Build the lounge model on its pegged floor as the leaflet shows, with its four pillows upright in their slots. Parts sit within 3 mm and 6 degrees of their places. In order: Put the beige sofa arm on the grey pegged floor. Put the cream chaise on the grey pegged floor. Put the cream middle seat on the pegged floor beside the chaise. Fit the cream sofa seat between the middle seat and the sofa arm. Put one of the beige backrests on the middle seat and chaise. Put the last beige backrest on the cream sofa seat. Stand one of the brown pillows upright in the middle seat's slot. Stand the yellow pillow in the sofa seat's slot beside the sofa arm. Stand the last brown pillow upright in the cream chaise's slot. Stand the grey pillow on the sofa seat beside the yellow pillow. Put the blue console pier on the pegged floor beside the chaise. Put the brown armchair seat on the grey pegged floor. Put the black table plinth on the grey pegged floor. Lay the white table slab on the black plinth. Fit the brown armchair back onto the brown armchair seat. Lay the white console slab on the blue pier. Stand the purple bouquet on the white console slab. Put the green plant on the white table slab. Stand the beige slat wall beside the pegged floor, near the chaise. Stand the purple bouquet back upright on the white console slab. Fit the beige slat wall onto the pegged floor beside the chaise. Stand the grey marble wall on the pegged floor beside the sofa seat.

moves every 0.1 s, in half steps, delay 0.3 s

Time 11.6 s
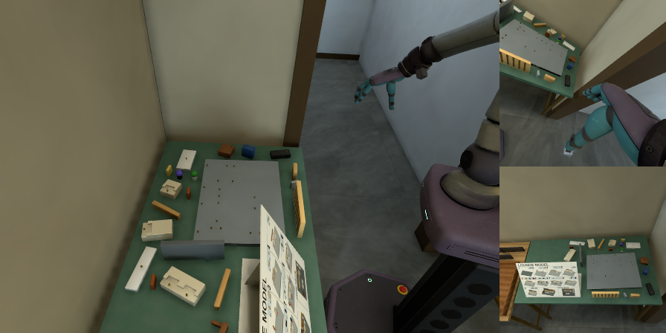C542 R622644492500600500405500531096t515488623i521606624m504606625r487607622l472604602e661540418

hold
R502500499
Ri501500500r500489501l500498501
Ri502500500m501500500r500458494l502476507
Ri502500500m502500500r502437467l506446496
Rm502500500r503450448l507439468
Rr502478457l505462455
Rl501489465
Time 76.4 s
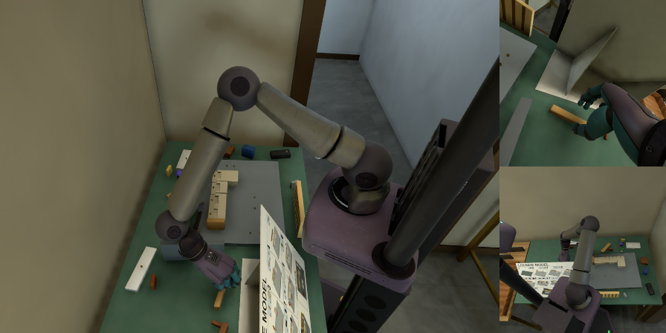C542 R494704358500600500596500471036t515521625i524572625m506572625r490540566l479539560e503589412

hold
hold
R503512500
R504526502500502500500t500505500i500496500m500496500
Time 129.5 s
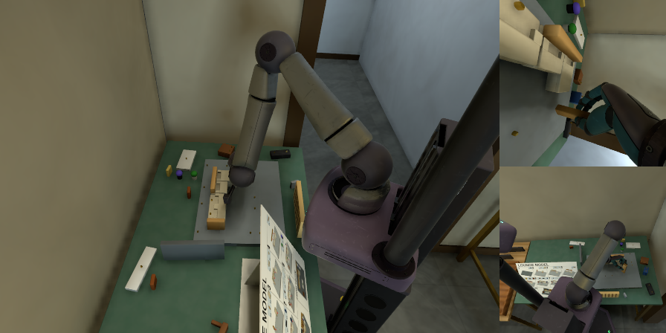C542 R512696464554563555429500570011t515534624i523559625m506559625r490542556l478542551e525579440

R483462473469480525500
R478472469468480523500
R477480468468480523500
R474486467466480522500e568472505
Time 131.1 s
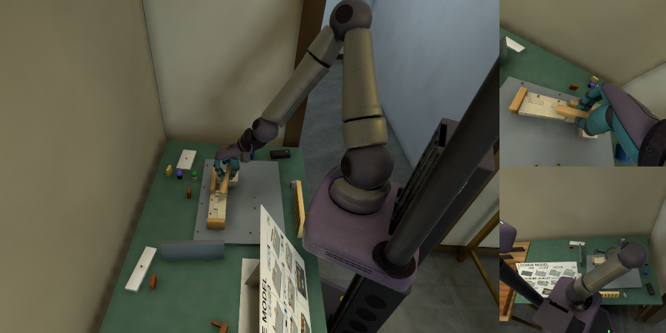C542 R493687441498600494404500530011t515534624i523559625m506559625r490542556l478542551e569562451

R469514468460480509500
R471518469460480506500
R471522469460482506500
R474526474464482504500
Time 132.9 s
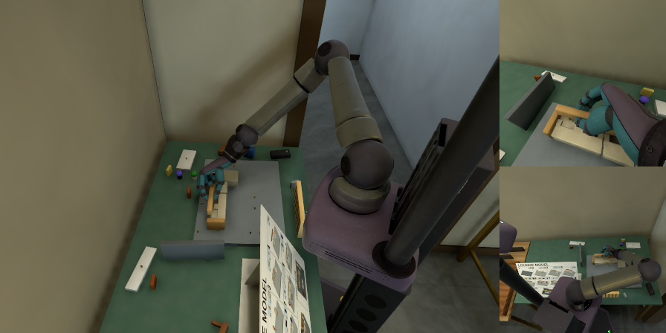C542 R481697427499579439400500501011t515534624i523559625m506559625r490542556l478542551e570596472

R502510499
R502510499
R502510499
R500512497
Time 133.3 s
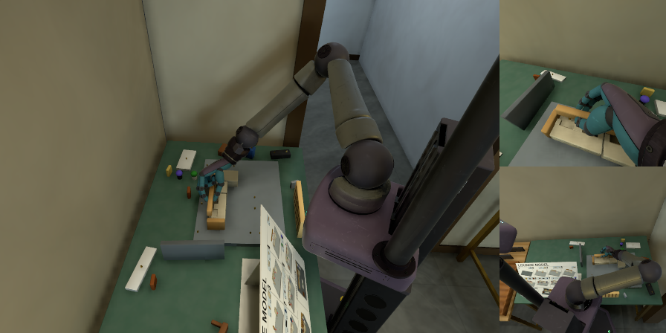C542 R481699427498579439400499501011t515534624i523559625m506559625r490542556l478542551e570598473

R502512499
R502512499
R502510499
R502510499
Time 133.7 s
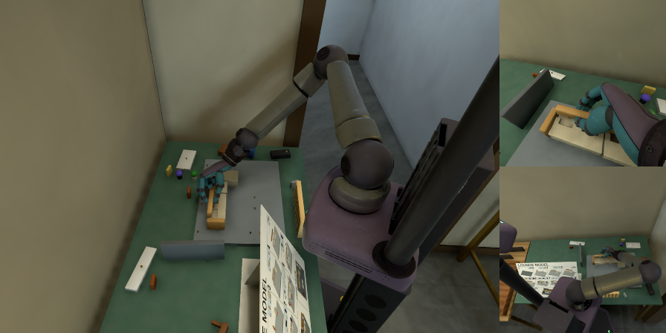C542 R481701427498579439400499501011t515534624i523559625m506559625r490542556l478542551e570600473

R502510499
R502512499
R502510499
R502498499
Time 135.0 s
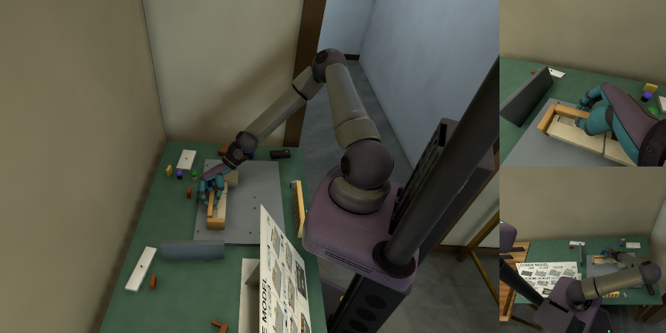C542 R481704427498579439400499501011t515534624i523559625m506559625r490542556l478542551e569602474

Rt500496500i500505500m500505500
Rt500495500i500506500m500506500r500498502l500500503
Rm500504500r500499506l500499504
Rt500498500r500500505l501496506
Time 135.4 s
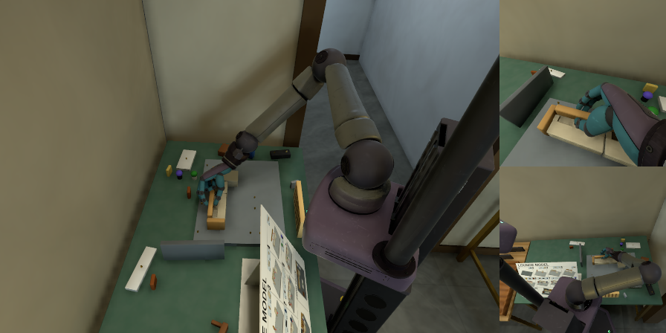C542 R481704427498579439400499501016t515531624i523561625m506562625r490542556l478542551e569602474

Rr500500503l501498506
Rr500500502l500500503
Rr500500502l500500502
Rr500500502
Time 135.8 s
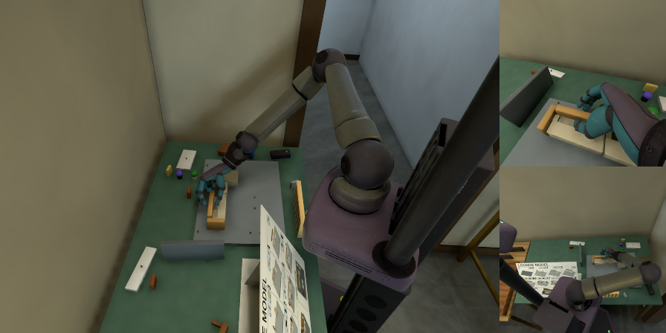C542 R481704427498579439400499501025t515527624i524567625m506567625r490541561l478539556e569602474

Rr500500502l501500501
Rr500500502
R502498499r500500502
R502482499
R500462500501498502500
R490448507510498500500
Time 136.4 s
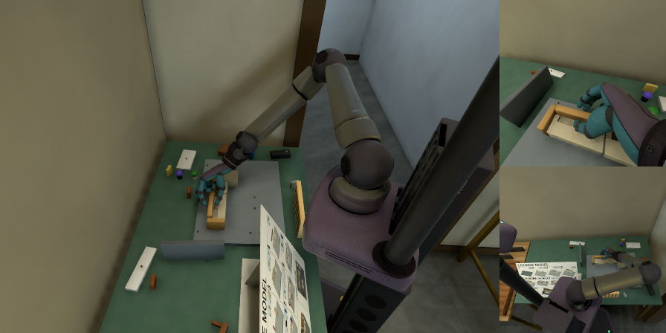C542 R481704427498579439400499501025t515527624i524567625m506567625r490541565l479539560e569602474

R479446515522496499500t500497500i500504500m500504500
R463458527534494500500
R449476539542492500500t500497500
R442492546544492500500
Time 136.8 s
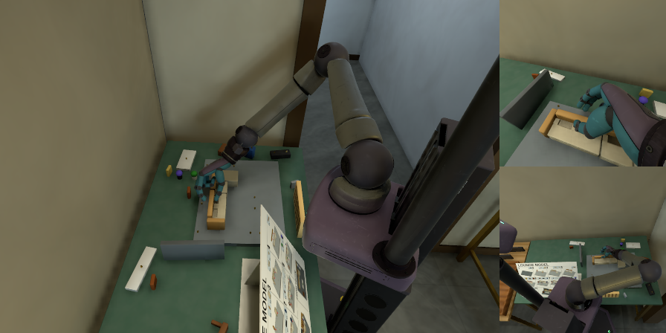C542 R480698429499581442400499500025t515527624i524567625m506567625r490540566l479539560e569597472

R439504549546492502500
R441512548546492502500
R443520548546492502500
R450526541541494502500
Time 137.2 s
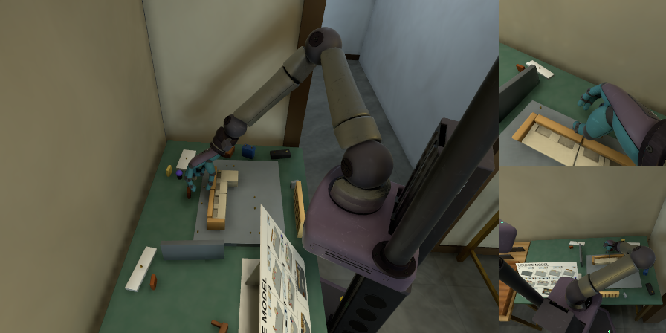C542 R471695436501593463400500496032t515524624i524571625m506571625r490540566l479539560e560585465

R462532532537494503500
R477532519527496503500
R490530510520498503500
R497520502511498502500
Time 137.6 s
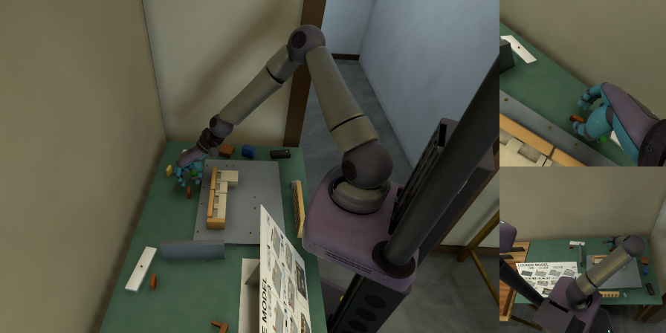C542 R461699446501599489400500491032t515523624i524571625m506571625r490540566l479539560e547581458

R502510499
hold
hold
R503518500500502500500t500504500i500495500m500496500
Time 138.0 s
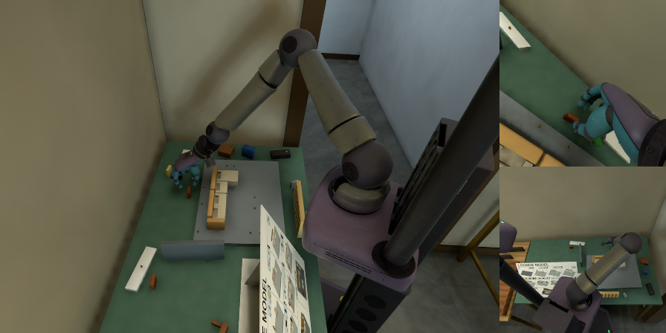C542 R458704448500600500401500489032t515523624i524571625m506571625r490540566l479539560e541583457

R504534502498504501500i500498500m500499500
R504540502t501511498i499495499m500495499r500500498l500500498
R503532500t500503500i500498500m500499500r500499500l500500499
Rt501508498i500495499m500495499r500500499l500500499
Rt500499500i501500500m500499500r500500501l500500501
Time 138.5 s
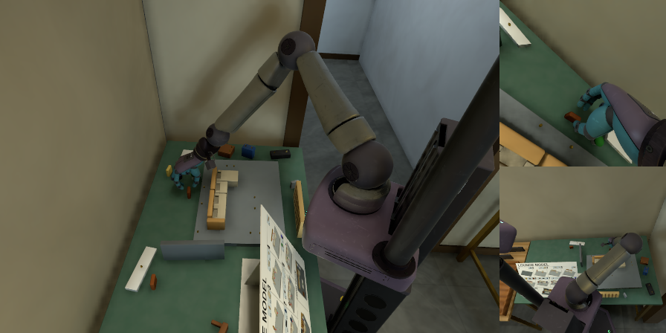C542 R459707448500600500401500490027t515526624i524568625m506568625r490540566l479539560e540586458

R500500500t500496501m500500501
Rt499499502i500498501m500497501
Ri500492501
Rt500505500i500496500m500495500
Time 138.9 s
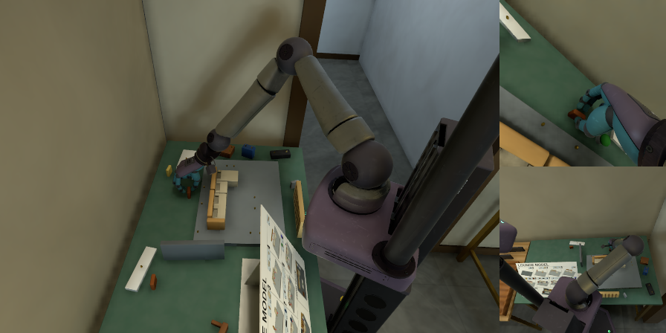C542 R459711448500600500400500491016t516533623i524564625m506565624r490540565l479539559e540590460

Rt500506500i500495500m500495500
Rt500503499i499498499m500499499
Rt501510497i499493498m500496498r500500499l501500499
Rt502517494i498491497m500493497r500500497l501500497
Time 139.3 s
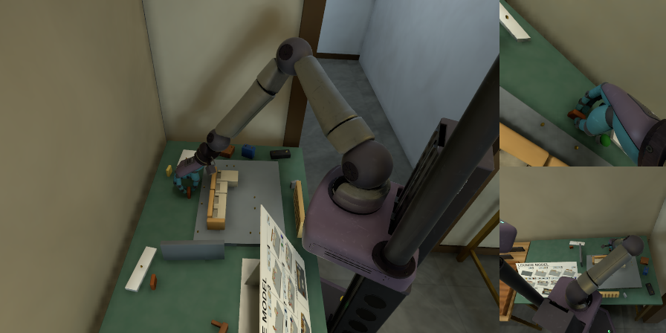C542 R459711448500600500400500491013t515532625i524560626m506562625r490540566l478539559e540590460

Rt502519492i498490496m499491496
Rt502519492r500500497l501500497
Rt502518493i498489496r500500497l501500498
Rm500491496l500500498
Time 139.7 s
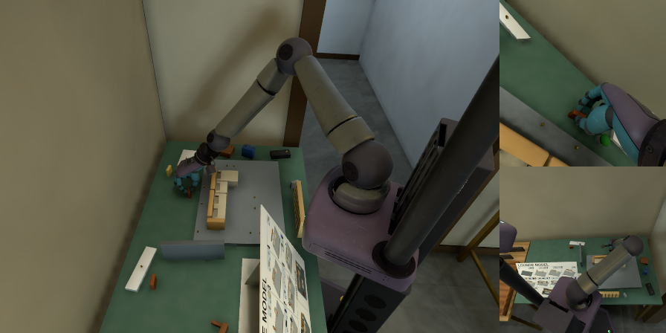C542 R459711448500600500400500491008t515536624i524558625m506559625r490540565l479539558e540590460

Rt503519493r500500497l500500498
R503496500
R503478500r500501497l500501498
R504458499
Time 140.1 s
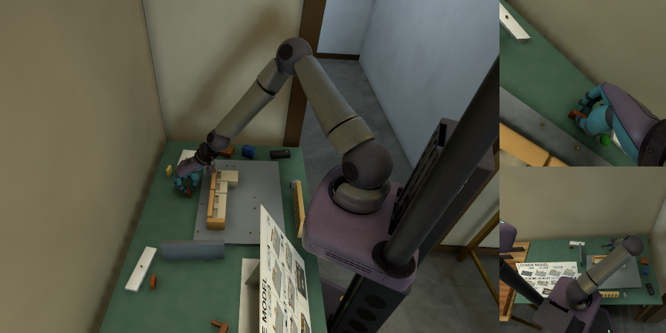C542 R459711448500600500400500491007t515536624i523558625m506559625r490540561l479539555e540590460

R517434500500502500500
R536420499500506500500t502518494m499492497r500501499l500501499
R562416500500508500500
R584420501502508499500
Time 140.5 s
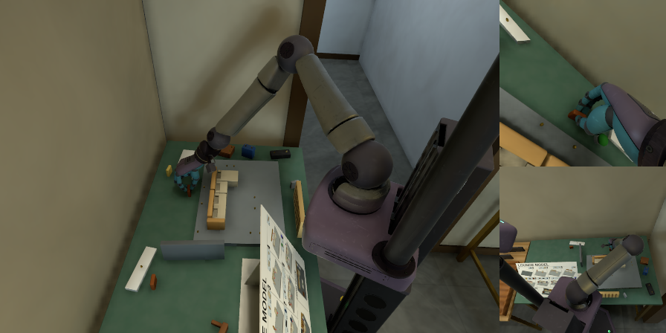C542 R459708449500600500400500491007t515536624i523558625m506559624r490541558l479540553e541587459

R602432501499508498500t502517494i499490497m500493497r499501499l500501499
R609452500499508498500t502516494i499491497
R594494501499508498500t502515495m500494497r500501499
R567532501500508500500t502514495i498492497r500501499
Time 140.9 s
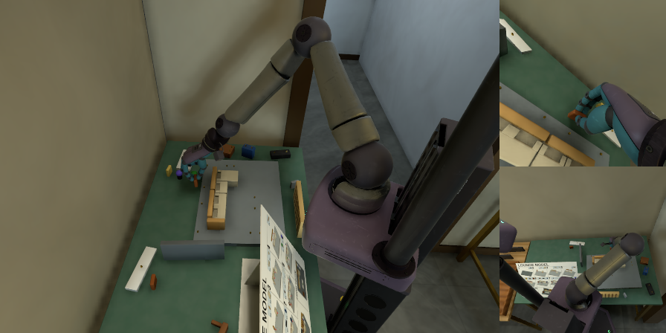C542 R468694449500600500400500495007t515536624i523558625m506559625r490541557l478541552e550573455

R537550500t501513496m500495498
R517544500t501512496i499493498
R507526500
R503512498t502512496
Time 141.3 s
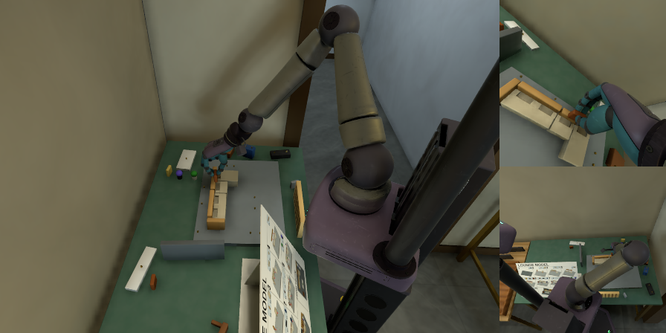C542 R484691449500600500400500500007t515536624i524557625m506559625r490542556l478542551e565569456

Rt502511497i499494498m499495498
Rt502510497
Rm499496498
R502498499500502500500t501509497i499495498
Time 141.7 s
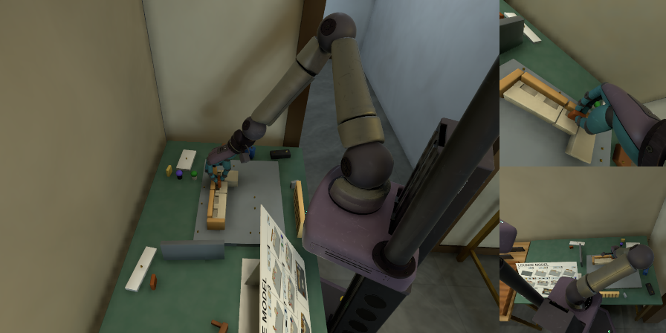C542 R486697449500600500400500501008t515536624i524557626m507559625r490543556l478542551e565574460

R500498500495510504500
R497498502489516505500m500497499
R495500506477516506500t501511497i498494498m500496499
R493502510471508504500t502512496i498493498m500495498
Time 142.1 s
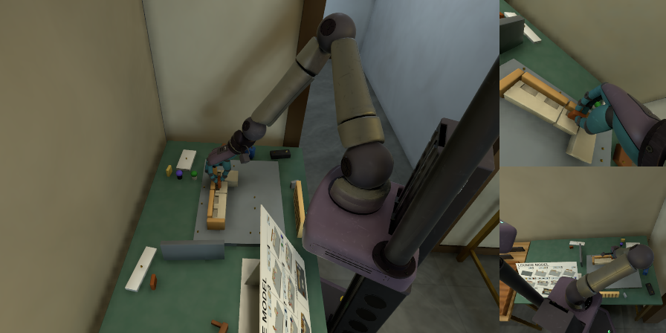C542 R486697449500600500400500501008t515535624i524557626m506559625r490543556l478542551e565574460

R495504511472502503500
R497502507483500500500
R500504503493500500500
R502506499
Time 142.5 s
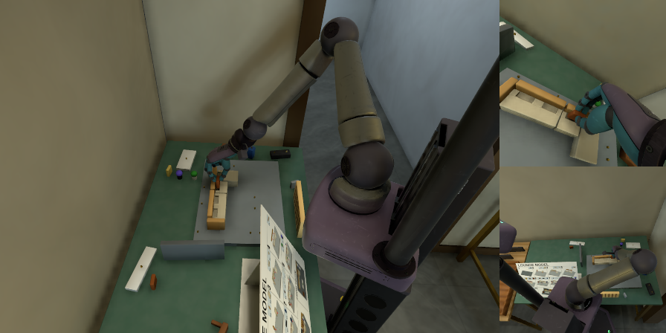C542 R485697449497599489400498509008t515536624i524558626m506559625r490543556l478542551e569578463

R501506502t501510496m500496498
R502504503503500500500
R500502497514500499500
R501502487527500500500t502514496i499493497m500495498
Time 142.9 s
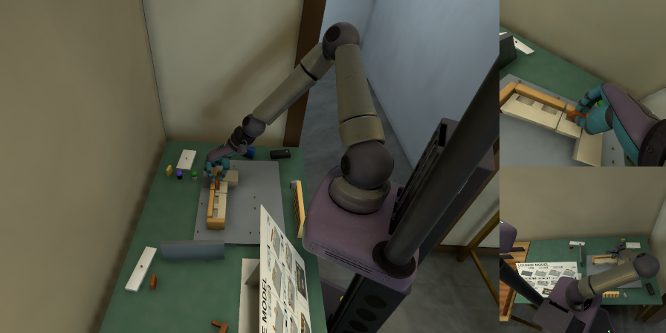C542 R485698450497598481400498509008t515536624i524557626m506559625r490543556l478542551e571581466

R501502484529500499500t502517494i499491496m499493497
R502504486520500500500e479490491
R504504492510500500500i498491497
R504506495t503517494
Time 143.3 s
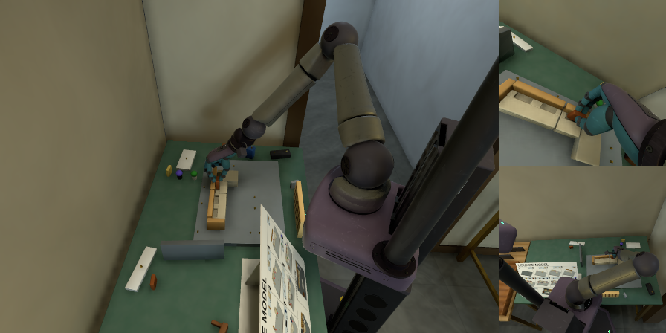C542 R485699450497599488400498509008t515535624i524557626m506559625r490543556l478542551e569580465

R503504498
hold
hold
Rt502510497i499494498m500496498
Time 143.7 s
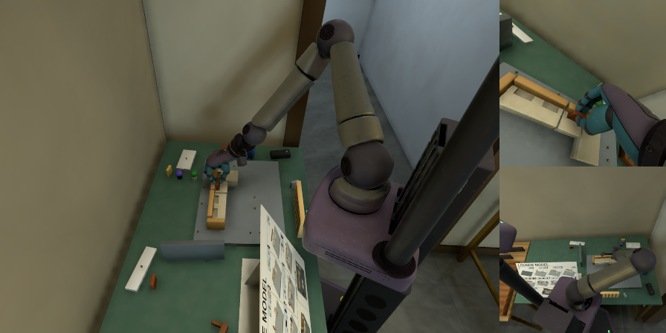C542 R485700449497600497400497509007t514536624i524557625m506559625r490543556l478542551e566579463

Rt500502500i500499500m500499500
Rt500498500i500502500m500502500
Rt500497500i500504500m500504500
Rt500495500i500508500m500506500r500499501l500499501
Rt501495500i500508500m500506500r500499502l500500503
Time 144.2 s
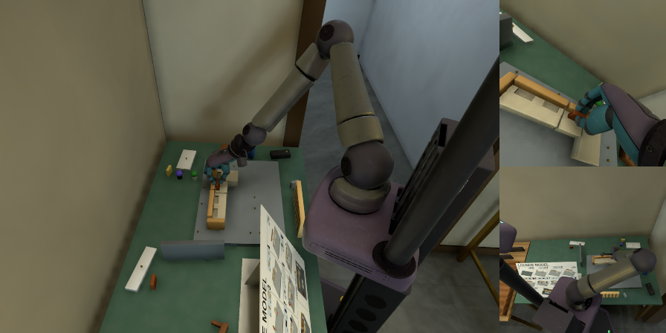C542 R485700449497600497400497509008t515535624i524557626m506559625r490543556l478542551e566579464

Rt501497500i500507500m500505500r500498506l500499504
Ri500505500m501504501r500499504l501498506
R502500499i500501500m501501501
Ri500498500r500500502l500500502
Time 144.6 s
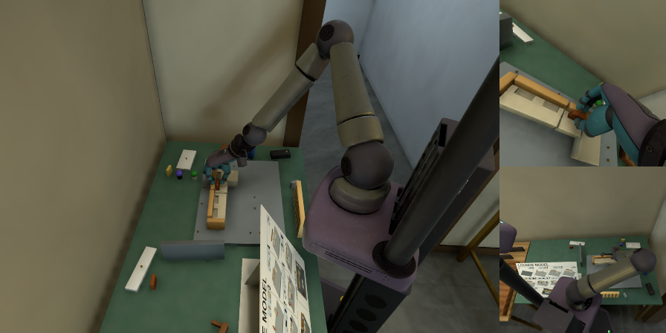C542 R485700449497600497400497509019t514530624i524564625m506564625r490542557l478541552e566579464

Rl500500502
Rr500500502
Rr500500502l501499502
Rr500500502
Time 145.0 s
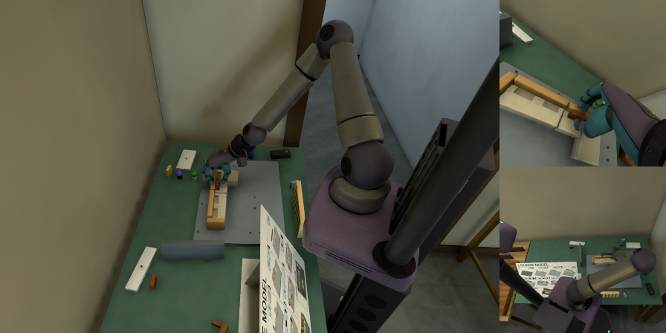C542 R485700449497600497400497509023t515529624i524567625m507566625r490541561l478540557e566579464

R500494497m500500501r500500502
R500476497r500500502
R492458503
R473446514502502499500m500498499
R448452527502504499500t500498500i500502500m500501499
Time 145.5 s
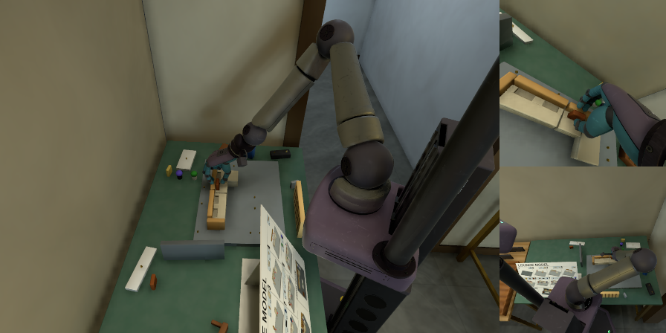C542 R485700449497600497400497509022t515529624i524565625m507567626r490541565l479539560e566579463

R422470542502506499500
R404490552502506499500t500498500
R398506556502506499500
R396514558502506499500
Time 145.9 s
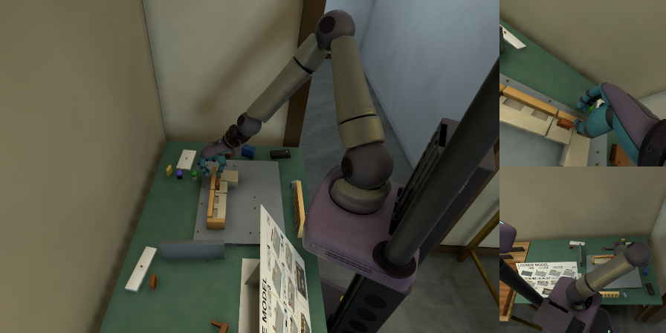C542 R479692452497600498401497511023t515528624i524566625m507566625r490541566l479539560e563571458

R398518556502506499500
R398518556503506498500
R398520556503506498500
R403524553504506499500
